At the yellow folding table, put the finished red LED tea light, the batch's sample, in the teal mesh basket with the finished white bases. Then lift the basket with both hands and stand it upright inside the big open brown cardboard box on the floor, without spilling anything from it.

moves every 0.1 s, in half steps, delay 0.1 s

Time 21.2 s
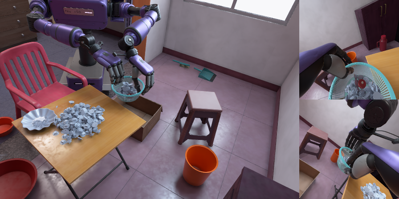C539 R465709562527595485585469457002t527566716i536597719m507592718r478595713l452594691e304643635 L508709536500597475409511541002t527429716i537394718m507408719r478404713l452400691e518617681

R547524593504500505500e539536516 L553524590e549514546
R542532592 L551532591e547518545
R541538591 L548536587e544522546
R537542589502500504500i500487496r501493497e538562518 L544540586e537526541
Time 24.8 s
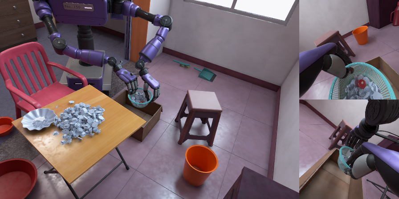C539 R489794646522597488585475454003t526565717i537597719m507592718r478595713l452594691e324706671 L530795618499597477410509543002t527429716i536395719m507408719r478404713l452400691e553652731

hold
hold
hold
hold
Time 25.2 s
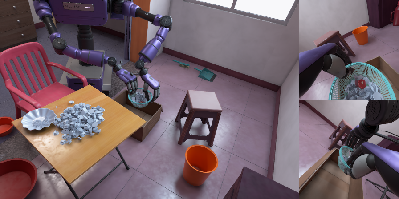C539 R488794646522597488585475454003t526565717i537597719m507592718r479595713l452594691e324706672 L530795618499597477410510543002t527429716i536395719m507408719r478404713l452400691e553652731

R497512498498500499500e502520518 L506510494
R498526492496502495500e496544536 L506522487e484530473
R497544491495504489500e490556544 L504536483499502497500e483544475
R496550492491504485500 L502540482497504498500e479544470
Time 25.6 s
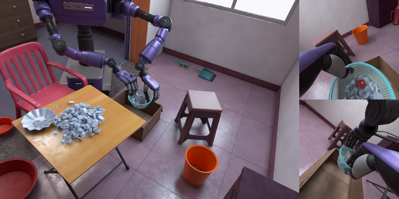C539 R489798644525596486584471454003t526565716i537597719m507592718r479594713l452594691e323710675 L531799617499598478410509543002t527429716i536395719m507408719r478404713l452400691e552654730

R488548500489508483500t498519494m501497499 L495540485495506497500e479536467
R483546511489512483500e481566562 L485538490495510497500e478532464
R476542525490516486500e479568568 L472532499498514496500
R472534535491518492500e481566573 L462520504498516496500t499485495i500512496
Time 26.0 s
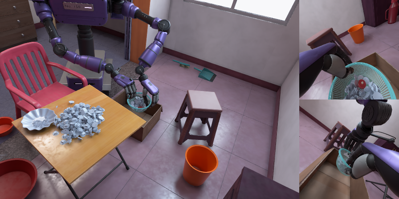C539 R488807644536591478577458452000t525568716i537596719m508591718r479595713l452594691e318723685 L528809614497597478413509549002t527429716i536394719m507408719r478404713l452400691e549660726

R470520545493520496500t500516495i499486495m500496498r500492496e483556570 L454510508497516498500
R470510545495520497500 L453504513497516498500
R475504538497516501500 L462500514497514498500
R482502531498512503500 L472496513497510498500
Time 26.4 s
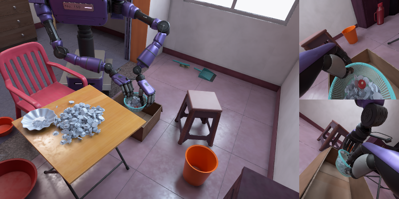C539 R481811651537588470567452444000t525568716i536596719m507591718r478594713l452594691e312736699 L518812616495597478420510560002t527430716i537395719m507408719r478404713l452400691e549662725

R490500519 L488496507498506499500
L497496501
R498498503
hold
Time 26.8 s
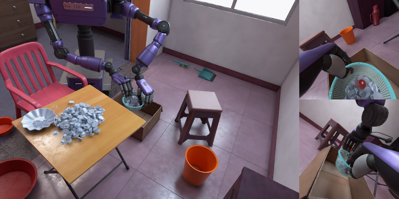C539 R480811654535588467566452442000t525568716i536596719m507591718r478594713l452594691e311739703 L514812617494597478423510563002t527429716i537395719m507408719r478404713l452400691e549662726

R499498504 L503498499
R498508506e507504497 L502504497e497546515
R497524508502502501500e504522498 L503514492497500498500e503590543
R496542509e503542499 L507534497e502616552
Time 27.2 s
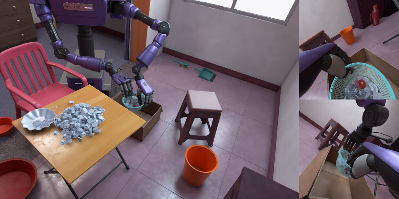C539 R480812654535588468566452442000t525568716i536596719m507591718r478594712l452594691e311739703 L514813617494598479423509563002t527430716i537395718m507408719r478404713l452400691e549665729

R497552508502500501500e503550502 L507554504497500498500e498626551
R497554508502500501500e503550502 L506562509e493622548
R499544504e504546498 L508550505e492606538
R499540502e503546495 L508542503e492594531
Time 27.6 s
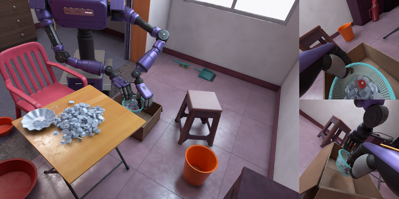C539 R479825656535588469566453441000t525568716i536596719m507591718r478594712l452594691e311749703 L514826619494598481423508563002t527430716i537395718m507408719r478404713l452400691e550688740

R499534502e503546495 L506534499494500498500e492586523
R498540503e502548497 L503538499e489592524
R497538501t501516495m500497499l500499500e502548497 L504536498e485596526
R498536499e503546495 L505534496e484596528
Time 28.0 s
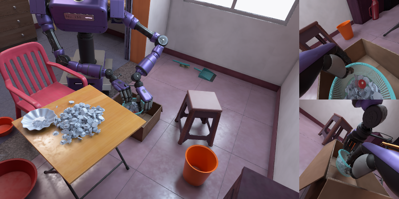C539 R479834656535588469566453441000t525568716i536595719m507591718r478594712l452594691e311760702 L514835619494598480423508563002t527430716i537395718m507408719r478404713l452400691e550705747

R501526496e503544492 L505524492e482596531
R501514496499500502500e500540488 L505512492e479592532
R501500496e502518489 L506498494493498496500e477574531
Re505500496 L506490494e479544517
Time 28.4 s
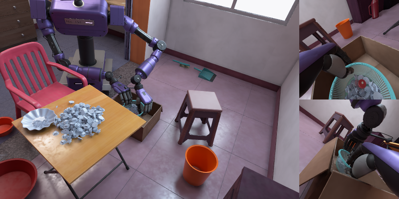C539 R480839655535588469566453441000t525568716i536595719m507590718r478594712l452593691e310770701 L514840618493598480423508563002t527430716i537395718m507408719r478404713l452400691e548722754

R500492500
hold
L502504501497500498500
R498500503 L504500498
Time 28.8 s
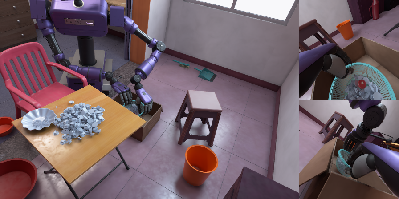C539 R480839654535588469566453442000t525568716i536595719m507590718r478594712l452593691e310770700 L514839618494597478423509563002t527430716i537395718m507408719r478404713l452400691e546726757

R502506497502502504500 L507504493
R504516491506502509500 L508514488
R500524488510502511500e529480485 L501524484497502498500
R494532487511502512500t502517495e524474470 L493532481
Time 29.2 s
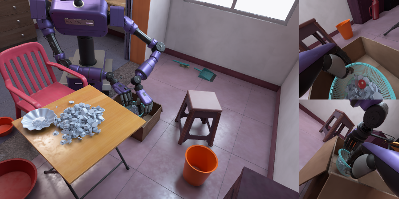C539 R481841652532590471567457440000t525567716i536595719m507590718r478594712l452593691e313769700 L515842616494597478423509563002t527430716i537395719m507408719r478404713l452400691e546727756

R487538484511502512500e520472465 L489536481498502496500
R482540483510502511500e515480474 L486538481i499512496m500506498
R482534488509502508500e510488488 L485532486
R483532493507502507500e509492497 L486530488
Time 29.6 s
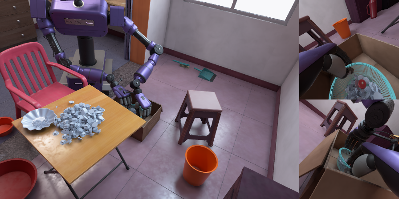C539 R478850649525594476569465437001t526566717i536595719m507590718r478594712l452593691e316765694 L512851612493598479424509564002t527430717i537395718m507408719r478404713l452400691e541734753

R489522495504502505500t502520493e510494499 L493520493495500497500
R492516497504502505500 L496512495
R494508501 L501504498497500498500
hold
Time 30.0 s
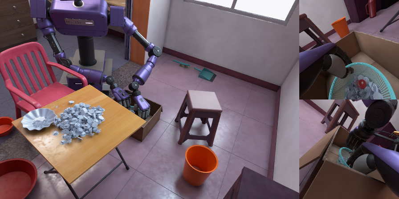C539 R476854648523595478570468436001t526565717i536595719m507590718r478593712l452593691e317764694 L510855611494597478424510564002t527430716i537395719m507408720r478404713l452400691e538738751

L503500499
hold
Rt501515496i499491497m500498500r501496498 Lt499489497i500509497m500504498
R496502502t500504499i500497499m500499500r500499500 Lt500497499i500503499m500501499
R499500502t500499500i500501500m500501500r500501500l500501500 L500498500t500501500i500499500m500499500r500499500l500499500
R499498502t500498500i500502500m500502500r500502500l500503500 L499498502t500502500i500498500m500498500r500497500l500497500
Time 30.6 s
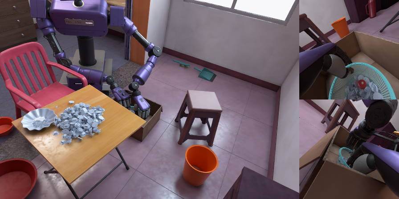C539 R476854648523595478570468436003t526564718i536596719m507591719r478594712l452593691e317764694 L510855611494597478424510564003t527430717i537395719m507408720r478404713l452400691e538738751

R500496500t500498500i500503500m500504500r500503500l500504500 Lt500503500i500497500m500497500r500496500l500496500
Rt500497500i500504500m500505500r500505500l500506500 L497496501t500505500i500496500m500495500r500494500l500494500
R500496500t500487499i500513500m500516500r500513500l500513500 Lt500516500i500486500m501481499r500487500l501488500
Rt500483499i500513500m500517500r500513500l500519500 Li500487501m501480499r500487500l500488500
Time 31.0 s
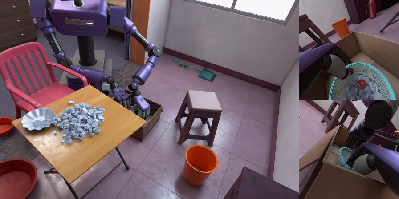C539 R476854648522595479570469435011t526560718i536600719m507595719r478598712l452598691e318764694 L510855611494597477424511564011t527435717i537391719m507404720r478399713l452395691e538739752

Rt500490500m500513501r500512501l499516500 Lt499510501i500492501m501482499r500490500l500491500
Rt500500501l500509500 Li500500501m500496500r500496500
R501496503i500501500m500502500 L501494503i500504500m499502501
R507484512502502494500m500501500r500501500 L501480503i500506500m499504501
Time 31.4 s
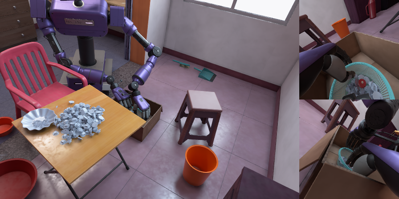C539 R476854648522595479570470435039t526547718i536613719m507613719r478613713l451617691e318763694 L509855611495597477424511564043t526449718i537379720m508382719r478386713l452383691e537739752

R512468522503504488500 L500462500i500506500
R517450528507506483500 L500442500
R521438530508508481500e492512516 L500426500e520470492
R524424530509510479500e493500496 L500414500e523462491
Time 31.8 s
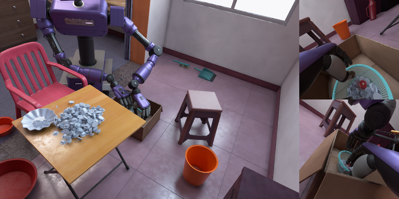C539 R479848652529594481565466432037t526550718i536613719m507613719r478614713l452618691e315766696 L510848611495597477424511564037t526450718i537386720m507386720r478385713l452382691e540736753

R525416524507510478500e495494482 L503406499e523462491
R522416517509508479500e495498489 L502404497e523462491
R521418516510506481500e496500495 L502404497e521464490
R520414513509506479500e498488477 L503402495e518464490
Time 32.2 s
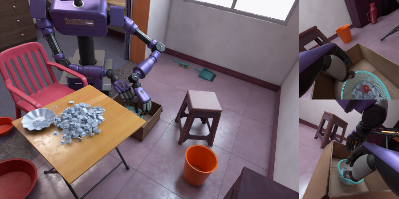C539 R485830657543589484554461425037t526550718i536613719m507613719r478614713l452618691e313767695 L510829611495597476424512564037t526449718i537387720m507386720r478385713l452382691e546726753

R519412510509508479500e500488478 L503402495e517466489
R517416511508508481500e502496494 L506408494e513468487
R516424513508506481500e500494488 L506414494e512472486
R512434510507506483500e503488478 L506426494
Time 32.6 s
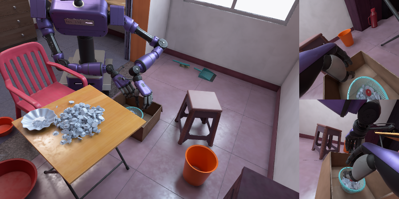C539 R489811660555582487542458420037t526550718i536613719m507613719r478614713l452618691e312766693 L511808610495597476424512564037t526449718i537387720m507386720r478385713l452382691e551717753

R509452508506504487500e503492485 L506442494
R506474506503502492500e501498496 L504472498
hold
R502498501 L500498500
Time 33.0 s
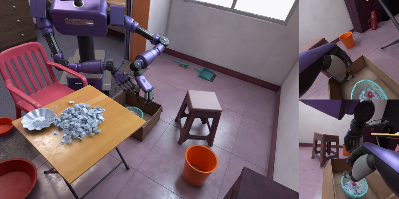C539 R491801661563577488535458416037t526550718i536613719m507613719r478614713l452618691e312765690 L512797609495597477424511564037t526449718i537387720m507386720r478385713l452382691e553711753

hold
hold
hold
hold
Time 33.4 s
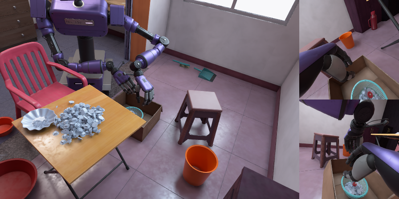C539 R492801661563577488535458416037t526550718i536613719m507613719r478614713l452618691e312765690 L512797608495597477424511564037t526449718i537387720m507386720r478385713l452382691e553711753

hold
hold
hold
hold
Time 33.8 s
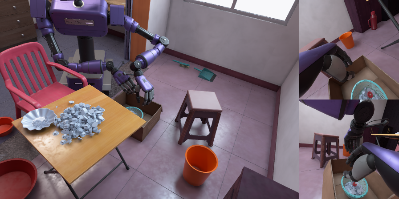C539 R492801661563577488535458416037t526550718i536613719m507613719r478614713l452618691e312765690 L512797608495597477424511564037t526449718i537387720m507386720r478385713l452382691e553711753

hold
hold
hold
hold
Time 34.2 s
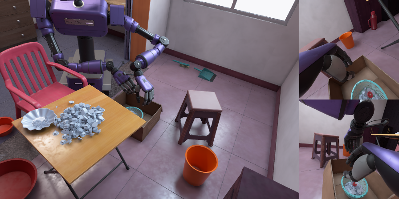C539 R492801661563577488535458416037t526550718i536613719m507613719r478614713l452618691e312765690 L512797608495597477424511564037t526449718i537387720m507386720r478385713l452382691e553711753

hold
hold
hold
hold
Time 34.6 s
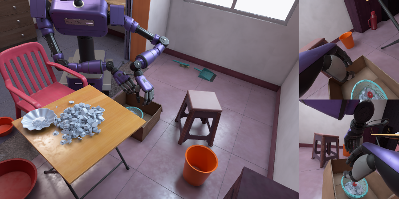C539 R492801661563577488535458416037t526550718i536613719m507613719r478614713l452618691e312765690 L512797608495597477424511564037t526449718i537387720m507386720r478385713l452382691e553711753

done
